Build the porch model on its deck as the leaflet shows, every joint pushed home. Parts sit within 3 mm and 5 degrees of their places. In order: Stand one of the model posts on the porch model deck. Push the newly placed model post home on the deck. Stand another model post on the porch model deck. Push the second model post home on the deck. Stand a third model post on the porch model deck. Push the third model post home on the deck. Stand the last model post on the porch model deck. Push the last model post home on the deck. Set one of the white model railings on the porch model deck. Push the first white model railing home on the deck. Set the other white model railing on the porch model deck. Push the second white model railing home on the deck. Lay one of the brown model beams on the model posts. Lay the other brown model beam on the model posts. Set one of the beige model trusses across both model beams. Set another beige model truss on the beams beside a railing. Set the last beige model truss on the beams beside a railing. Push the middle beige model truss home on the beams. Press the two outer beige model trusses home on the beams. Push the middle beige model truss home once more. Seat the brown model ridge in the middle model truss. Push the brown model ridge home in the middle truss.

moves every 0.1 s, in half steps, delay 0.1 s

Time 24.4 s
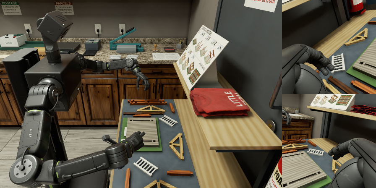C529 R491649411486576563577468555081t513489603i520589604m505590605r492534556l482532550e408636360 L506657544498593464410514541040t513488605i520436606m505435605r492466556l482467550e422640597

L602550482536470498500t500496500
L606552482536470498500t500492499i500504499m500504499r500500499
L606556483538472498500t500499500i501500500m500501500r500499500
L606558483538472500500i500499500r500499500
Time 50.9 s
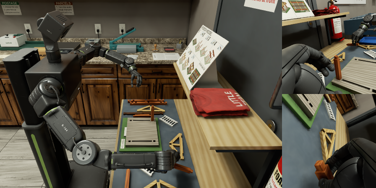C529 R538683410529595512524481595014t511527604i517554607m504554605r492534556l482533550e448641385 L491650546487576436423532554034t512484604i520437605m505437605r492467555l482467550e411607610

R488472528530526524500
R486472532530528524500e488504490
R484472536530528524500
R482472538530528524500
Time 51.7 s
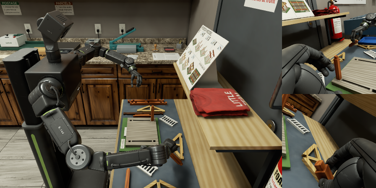C529 R533674422511592538558464573014t511527604i517554607m504554605r492534556l482533550e443644382 L491650546487576436423532554034t512484604i520437605m505437605r492467555l482467550e411607610

R478474548530526524500
R478474548532528524500
R478476548530528524500
R478480546530526524500
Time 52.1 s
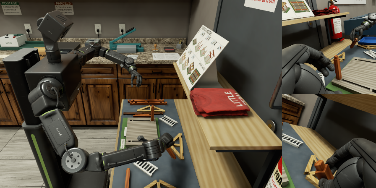C529 R529669432505584554576462553014t511527604i517554607m504554605r492534556l482533550e438647380 L491650546487576436423532554034t512484604i520437605m505437605r492467555l482467550e411607610

R478480546530526524500
R478482546532526524500
R478484544532528524500
R480486542532526524500e482504490
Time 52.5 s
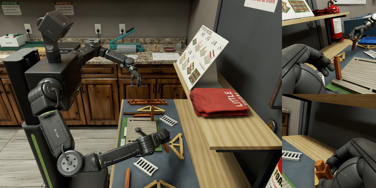C529 R525666440503574567588466533014t511527604i517554607m504554605r492534556l482533550e434649379 L491650546487576436423532554034t512484604i520437605m505437605r492467555l482467550e412607610

R480490540530526524500e484504492
R482492536530526524500
R482494534530528524500
R482496530530528524500
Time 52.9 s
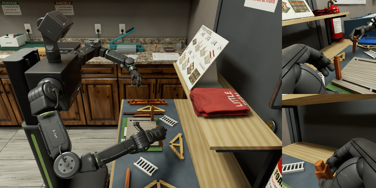C529 R523664447504563577595474516014t511527604i517554607m504554605r492534556l482533550e432649378 L491650546487576436423532554034t512484604i520437605m505437605r492467555l482467550e412607610

R484500528530526524500
R484504526530524522500
R488508522524520518500
R490512516518514514500
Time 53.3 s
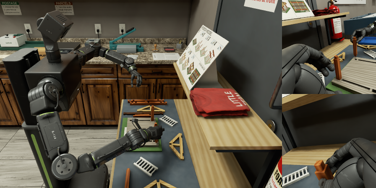C529 R520664452509550586599487498014t511527604i517554607m504554605r492534556l482533550e428651378 L491650546487576436423532554034t512484604i520437605m505437605r492467555l482467550e412607610

hold
R496504504
hold
hold
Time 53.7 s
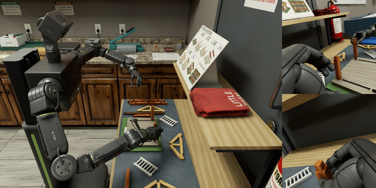C529 R520665454510545589599492492014t511527604i517554607m504554605r492534556l482533550e427654379 L491650546487576436423532554034t512484604i520437605m505437605r492467555l482467550e412607610

hold
R498500500500502500500
R498502500502502498500
R498504500504502498500
R498506500
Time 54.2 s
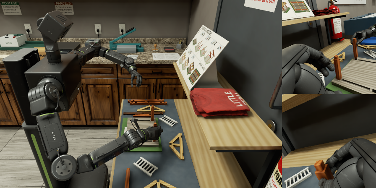C529 R520666454512544589599491491014t511527604i517554607m504554605r492534556l482533550e426655380 L491650546487576436423532554034t512484604i520437605m505437605r492467555l482467550e412607610

R498508500
R498510500502500500500
R498510500
R498510500
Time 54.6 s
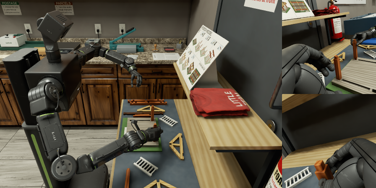C529 R520667454512543589599491491014t512527604i517554607m504554605r492534556l482533550e426655380 L491650546487576436423532554034t512484604i520437605m505437605r492467555l482467550e412607610

R498508500
hold
hold
R498502498
hold
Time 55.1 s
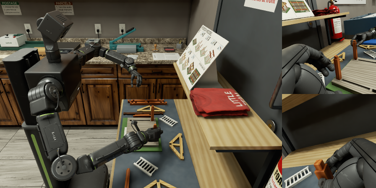C529 R520668454512543590599491491014t512528604i517554607m504554605r492534556l482533550e426655380 L490650546487576436423532554034t512484604i520437605m505437605r492467555l482467550e412607610

hold
Rt499501500i500498499m500499500
Rt499500500i500499500m500499500
Rt500499500i500501500m500501500
R498494500t500499500i500502500m500502500
R498472500t500498500i499503500m500503500
R496448500t500498500i499503500m500503500
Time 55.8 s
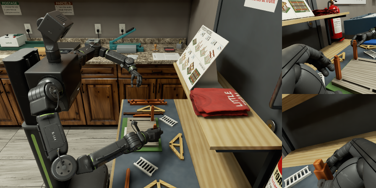C529 R520668454512543589599492491018t512525604i517556607m503555605r492534556l482533550e426655380 L491650546487576436423532554034t512484604i520437605m505437605r492467555l482467550e412607610

R490436502t500492500i500509499m500508500
R482438504i502507499m501506500
R470456508t500494500i503504499
R464478510t500497500m501501500
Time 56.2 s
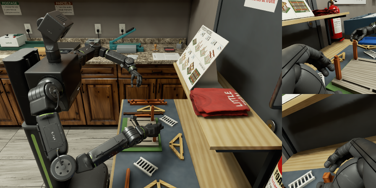C529 R518658455512543589599492491032t512519604i517563606m504562605r492534556l482533550e426654378 L491650546487576436423532554034t512484604i520437605m505437605r492467555l482467550e412607610

R472494508i502499500m501500500
R484500504
hold
hold
